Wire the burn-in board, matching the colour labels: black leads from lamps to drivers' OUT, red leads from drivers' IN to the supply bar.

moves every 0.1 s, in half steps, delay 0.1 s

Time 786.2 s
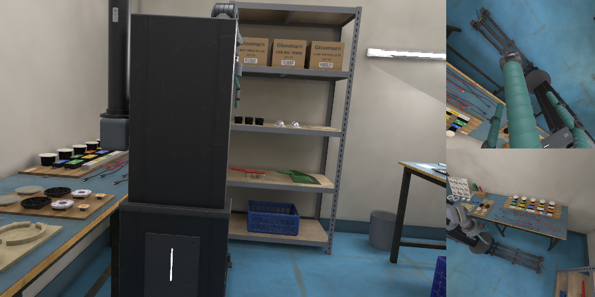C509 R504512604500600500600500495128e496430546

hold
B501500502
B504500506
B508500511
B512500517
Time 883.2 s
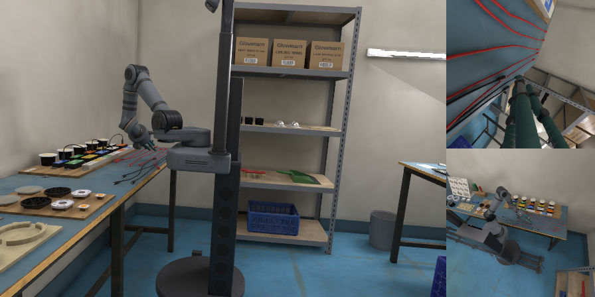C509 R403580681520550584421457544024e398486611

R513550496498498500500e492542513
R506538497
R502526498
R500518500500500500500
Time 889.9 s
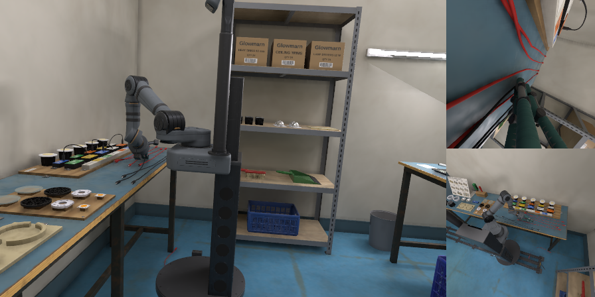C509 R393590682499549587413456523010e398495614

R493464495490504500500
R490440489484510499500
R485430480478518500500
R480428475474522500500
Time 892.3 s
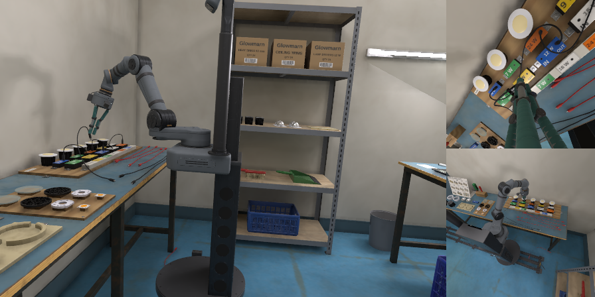C509 R329558642465593487523522595010e400472617

R464568490497522521500
R479560497498514512500
R491544497499508506500
R498524498
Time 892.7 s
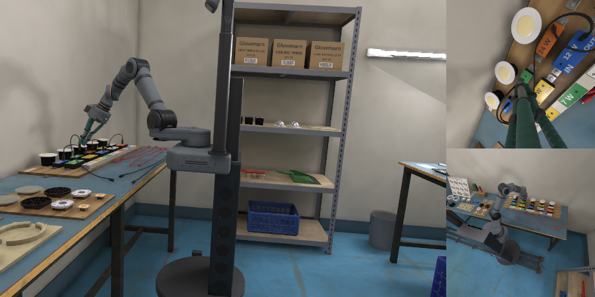C509 R322570640451587490532528590010e398475616

hold
hold
hold
hold
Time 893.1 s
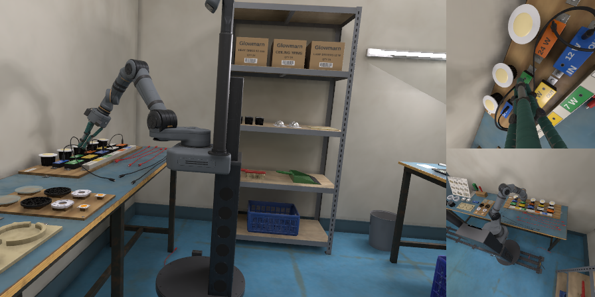C509 R322573640450586491533529590010e397477616

hold
R500500498500500502500
hold
R500500498
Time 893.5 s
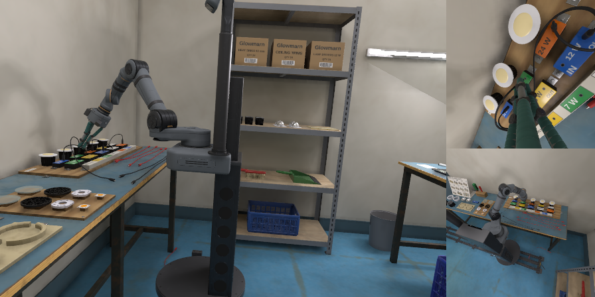C509 R322573640449586491533529590010e397477616

hold
hold
R504504497498500498500
R508510497496500499500
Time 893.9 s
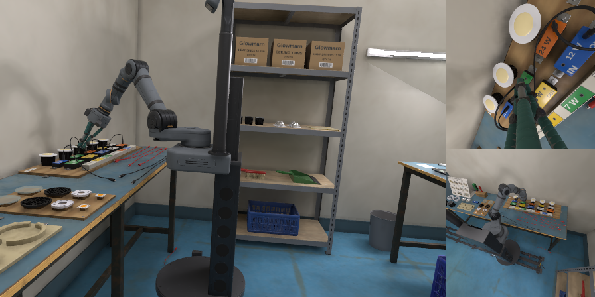C509 R322573640450586491533529590010e397477616

R504512499
R496510503
R493510505
R495510505
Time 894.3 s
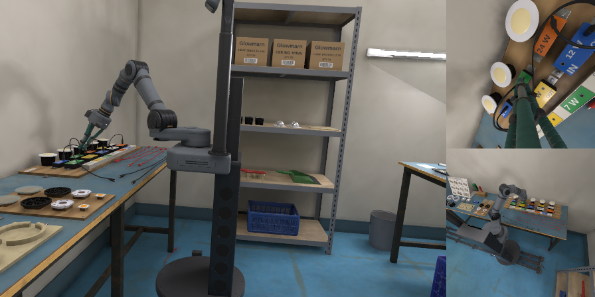C509 R322576639450586489533530589010e396478618

R498508502
R502510500
hold
hold
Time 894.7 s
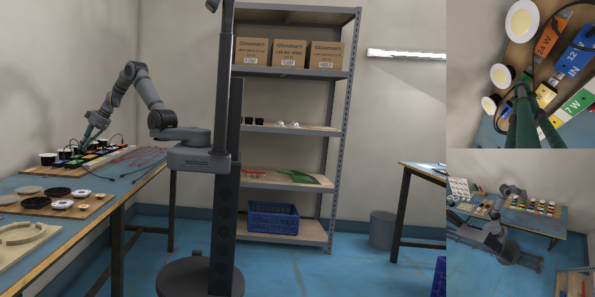C509 R322576640449585489533530589010e396479618

R500510500
hold
R500512500
R500524498
R500538498
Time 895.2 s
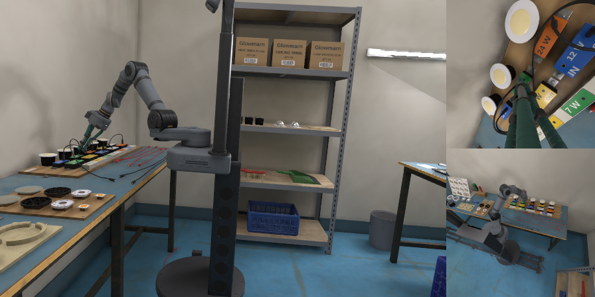C509 R322577640449585490533531589010e396479618

R499538496
hold
R499514496
R499500496
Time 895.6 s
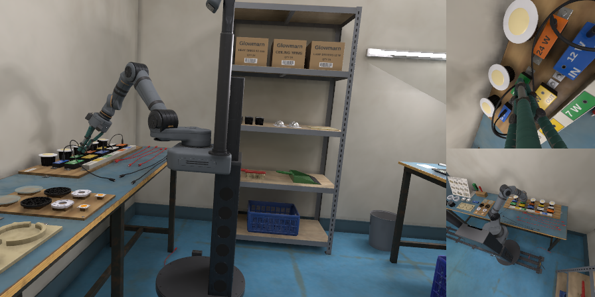C509 R322578640448585490533531589009e396480618

R497498496
hold
R500498498
hold
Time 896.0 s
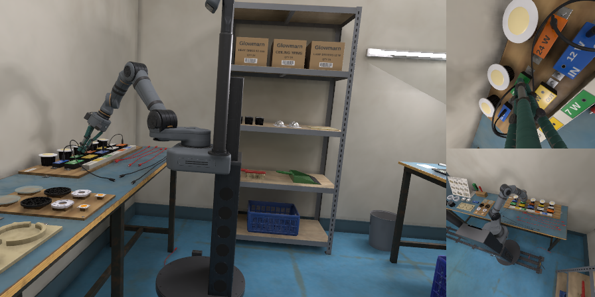C509 R322578640450586490533530590009e395479618

R500498498500500500514
hold
hold
hold
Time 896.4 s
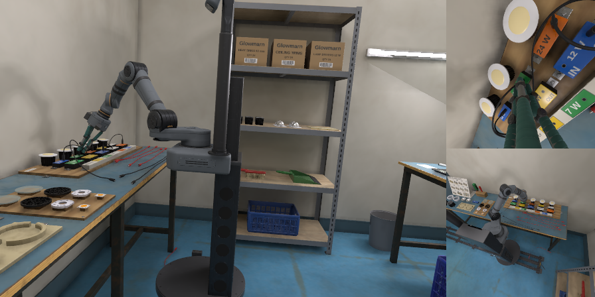C509 R321578639450586490533530590022e395479618

hold
hold
R502496502
R514478500499502496500
R530454497501504492500
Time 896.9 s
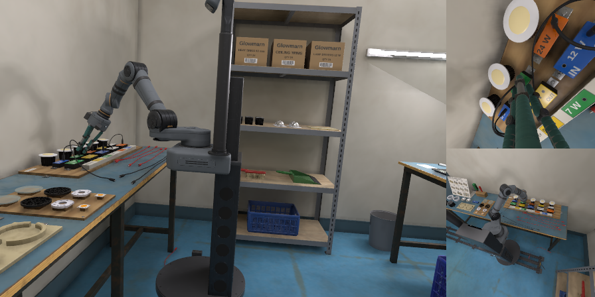C509 R322577640451586490533530589023e396477617

R551428488502508486500
R567414479503512479500
R581418464501516471500
R590430453500520464500
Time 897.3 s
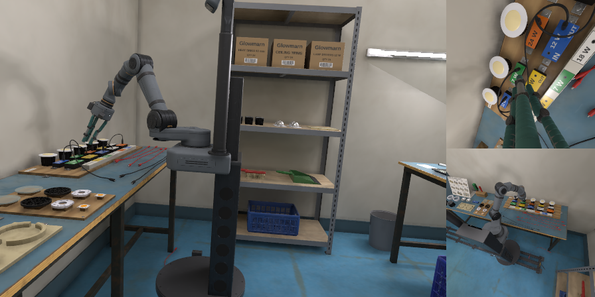C509 R334561636460592494543524587023e408467607

R597452439499522458500
R602474429499522456500
R600494419497522456500
R595506411495522456500
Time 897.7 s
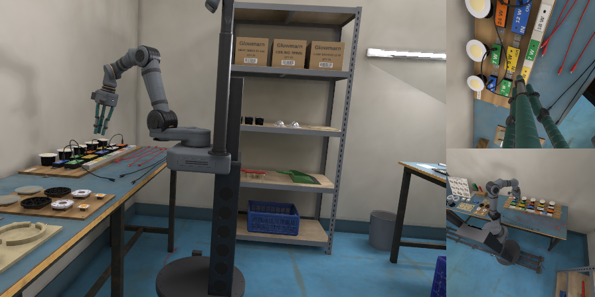C509 R355552622488599498562509578023e415463595

R588520406493522457500
R581528402491522459500
R572536397489522459500
R566542394487524460500
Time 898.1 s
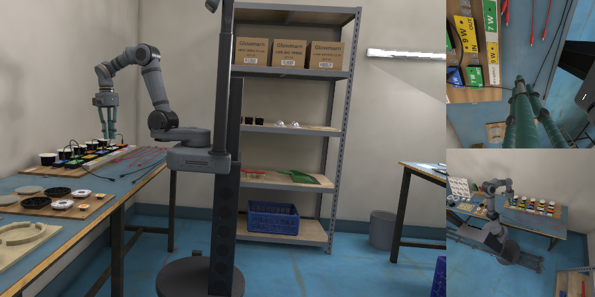C509 R374556602517598492574492567023e413464589

R555546394486524462500
R550548395484522464500
R539544406485518468500
R528536424486516476500e459532486
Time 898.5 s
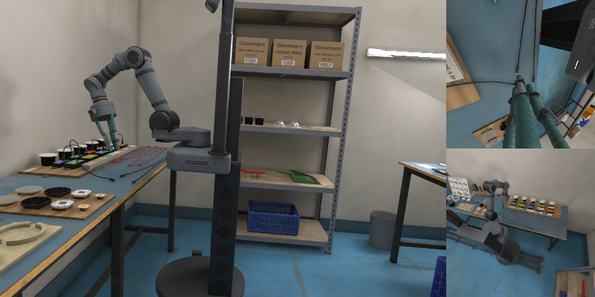C509 R386566579541588478580476555023e402470586

R520526446489514484500
R514518463492508489500
R505508483495504497500
R501502496498502500500
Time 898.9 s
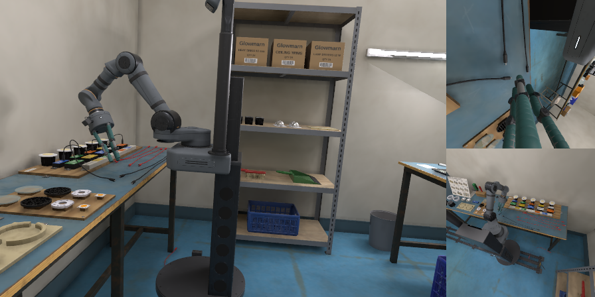C509 R390571568550581468581470550023e397474584

hold
R500500500
R498504498500500498500
R492522491494498491500
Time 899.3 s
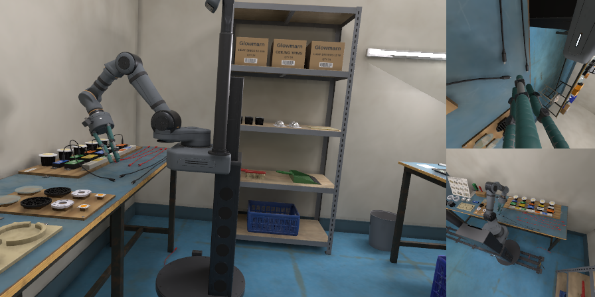C509 R390572568549581468582471550023e397474584

R487542484487498482500
R483556481487498480500
R485560482489498482500
R492552487492500489500
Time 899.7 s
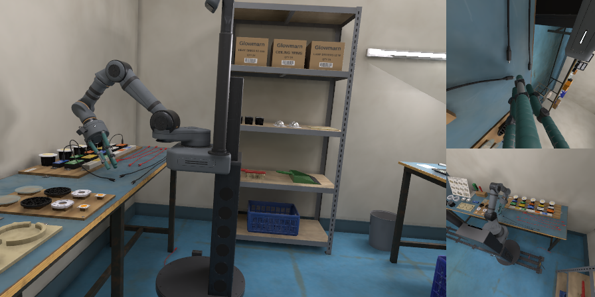C509 R387580565558572463577465553023e385484586

R495540495495502495500
R498526498
R500518500
hold
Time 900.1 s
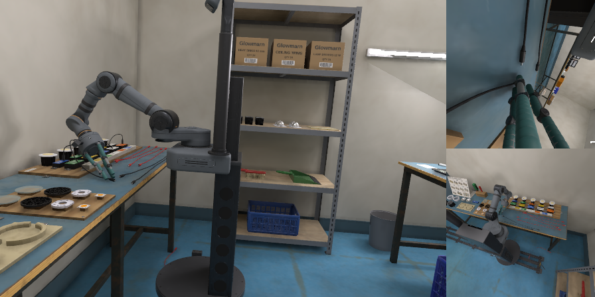C509 R386589563563566460575462555023e376494588

hold
R500508500500500502490
R500508500500500502490
R500508500500500502490
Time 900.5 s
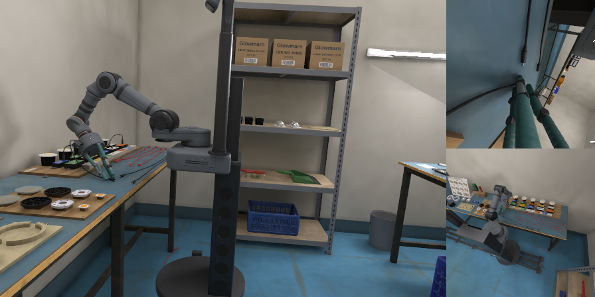C509 R386589563563567460575463555023e376494588

R500508498500500500479
R499504496500500500500
R501502496
R511490490
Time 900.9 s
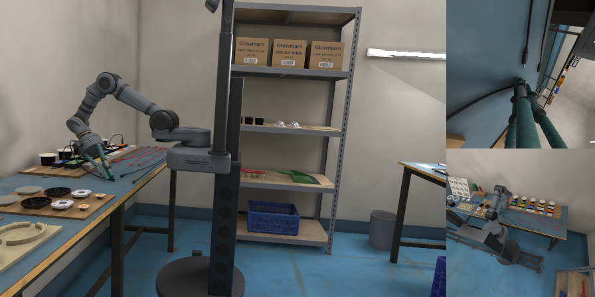C509 R386590563563567460575462555011e376495588

R520480487
R520490489
R515508491
R507510495
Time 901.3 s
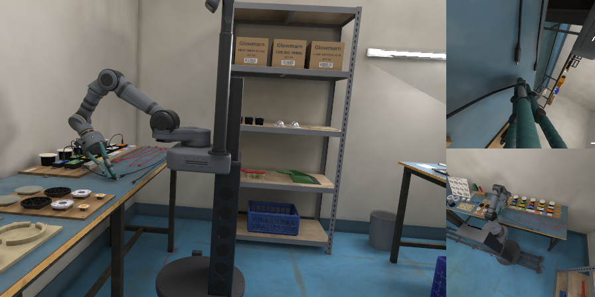C509 R390588561562567460575463555010e379492586

hold
hold
R500500500
R500502500500500500514
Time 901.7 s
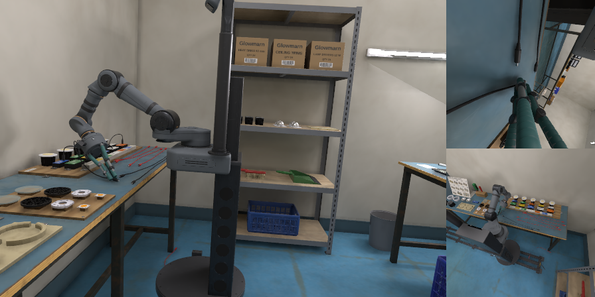C509 R390589560563567460575463555010e379492586

hold
hold
hold
R500500500498500498500
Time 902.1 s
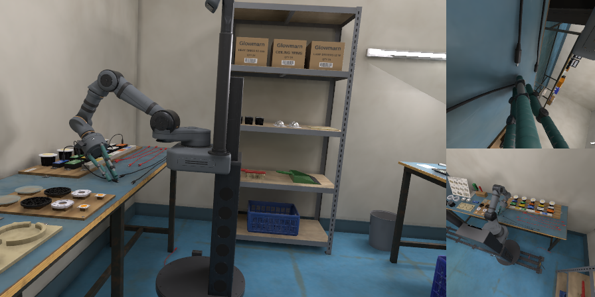C509 R390589560563567460575463555024e379492586

R500500500494500491500
R502500498489500482500
R504502497486500476500
R504502497486500478500
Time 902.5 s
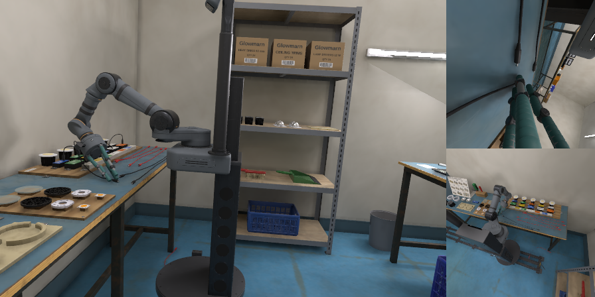C509 R390589560569558456571459557024e373499589

R504504499490500487500
R504508497
R504508497500500500500
hold
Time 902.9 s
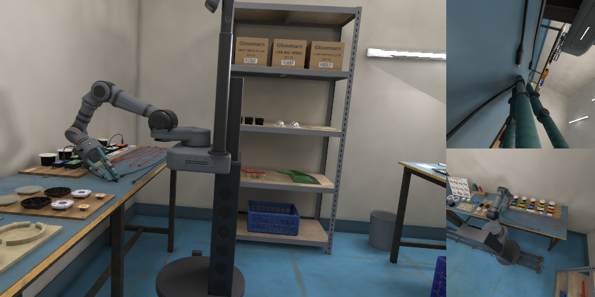C509 R390589560573550453568457560024e370504591

hold
R504508497500500502490
R504508497500500502490
R504508497500500500490
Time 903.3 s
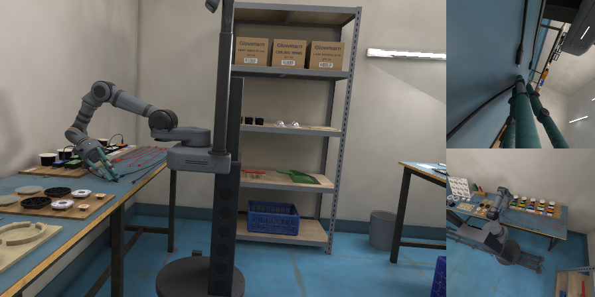C509 R391589560573550453568457560022e370504591

R503506493500500500481
R501504496
hold
hold
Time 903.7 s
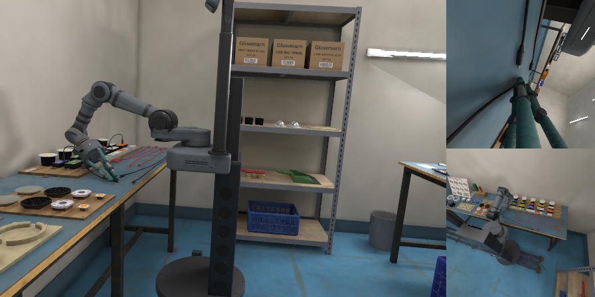C509 R391589560573550453567456560014e369504591

hold
R500490500503500504500
R499468504506502509500
R494436513511504516500
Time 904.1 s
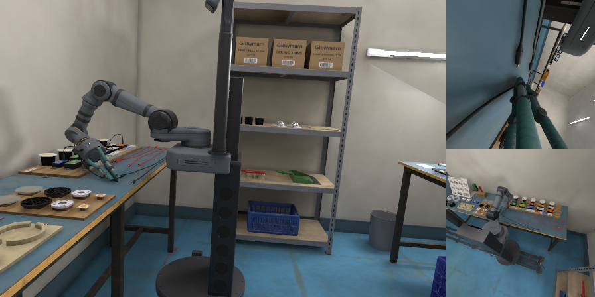C509 R391586560571553454569458558014e372499590

R486408527516506526500
R478400540521506531500
R475408547526508532500
R468422552528510534500
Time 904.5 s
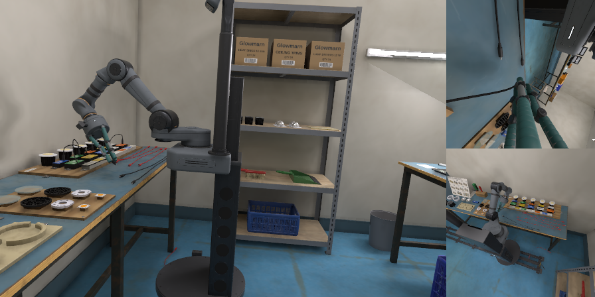C509 R386566568553575460582467548014e393475589

R462434555528510536500
R455446556530510536500
R444458556530512536500e563474477
R436470555532512535500
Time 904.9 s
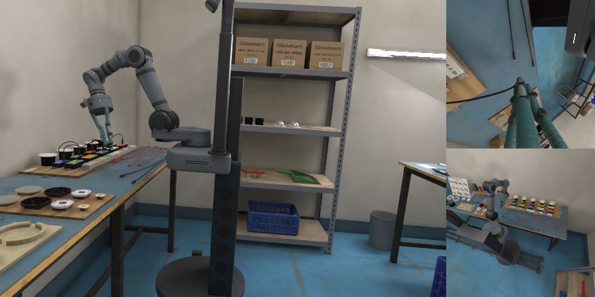C509 R378555579530592474591480536014e407466587

R430480556534510535500
R424488553534510535500
R419496550534512535500
R416508546536512535500
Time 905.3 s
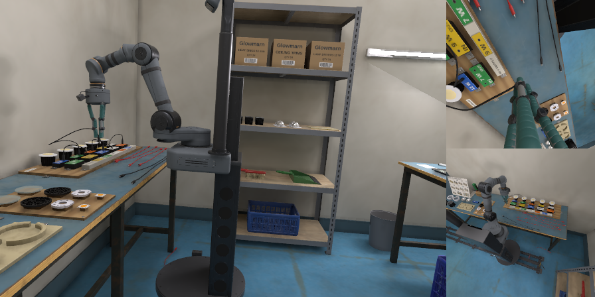C509 R360551592501600499597499524014e416464581

R414518543538512534500
R415534538538510534500
R414554534538510534500
R427566524531508529500
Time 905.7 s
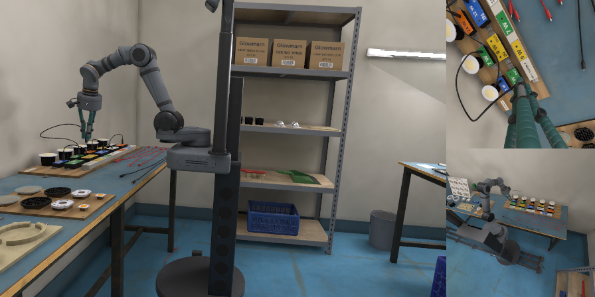C509 R342558601478594528597517517014e412467575

R447570513522506521500
R471562507514504512500
R484548503509502507500
R492532501505500505500
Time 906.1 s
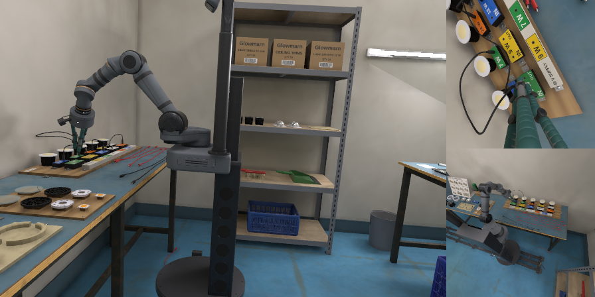C509 R334571603470587540595525516014e405475571

R496514501
R500504500
hold
hold
